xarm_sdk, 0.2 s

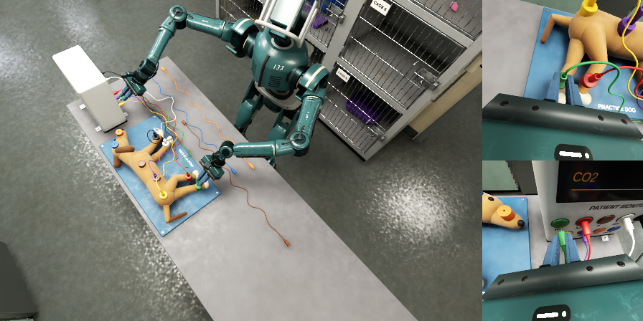R 626 -477 142, 67 -32 -68, -15 -94 30, 13. L 676 104 89, 69 -14 -71, -20 -98 0, 13. Base. Camera 975 510 1266, -38 -26 -89, -66 75 7
right.set_servo_cartesian([625.5, -476.6, 142.1, 156.2, -42.4, 7.8])
right.set_gripper_position(98)
left.set_servo_cartesian([676.4, 103.8, 89.4, -179.8, -44.9, -11.9])
left.set_gripper_position(98)
base.move(0.0, 0.0, 0.0)

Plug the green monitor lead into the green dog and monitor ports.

right.set_servo_cartesian([631.9, -477.7, 142.6, 156.1, -42.4, 7.8])
right.set_gripper_position(4)
left.set_servo_cartesian([676.5, 103.7, 81.7, -179.8, -44.9, -11.9])
left.set_gripper_position(0)
base.move(0.0, -0.3, 0.0)
